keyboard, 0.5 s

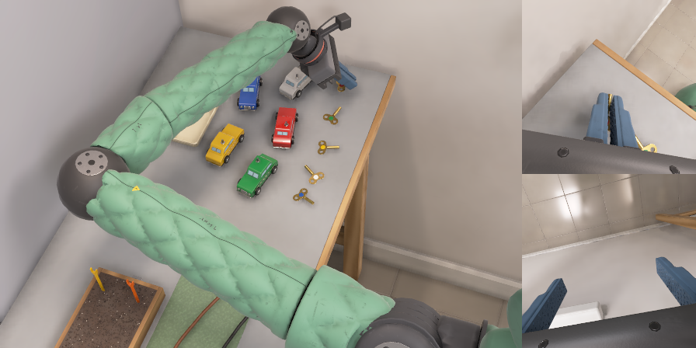R 478 1097 938, 0 100 0, -93 0 36, 110. L 99 1286 1154, 59 80 6, 9 1 -100, 5. Camera 2146, -5 81 58, 100 7 0

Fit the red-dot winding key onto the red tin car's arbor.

L> a23 r44 s22 i1 e2 j21 x5
